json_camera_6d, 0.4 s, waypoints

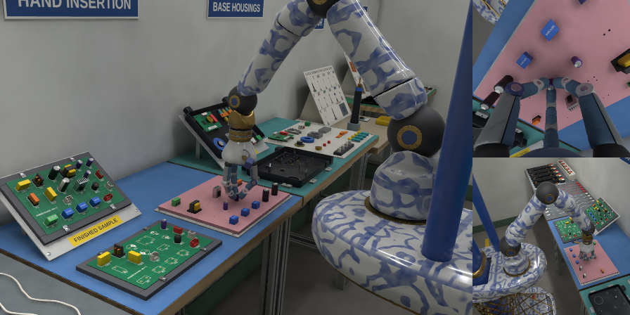R 2 94 1263, -6 95 31, -96 -13 23, 9, tips 0 -13 147, 10 6 147, -11 6 147. Base. Camera 510, 5 -95 -31
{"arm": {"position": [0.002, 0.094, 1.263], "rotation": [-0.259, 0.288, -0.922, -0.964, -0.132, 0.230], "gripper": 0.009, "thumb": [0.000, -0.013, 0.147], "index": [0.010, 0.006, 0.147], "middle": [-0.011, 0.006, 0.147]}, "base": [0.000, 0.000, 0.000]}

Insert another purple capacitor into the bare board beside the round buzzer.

{"arm": {"position": [-0.027, 0.077, 1.215], "rotation": [-0.520, 0.240, -0.820, -0.852, -0.209, 0.479], "gripper": 0.000, "thumb": [0.000, -0.010, 0.145], "index": [0.006, 0.003, 0.145], "middle": [-0.006, 0.003, 0.144]}, "base": [0.000, 0.000, 0.000]}
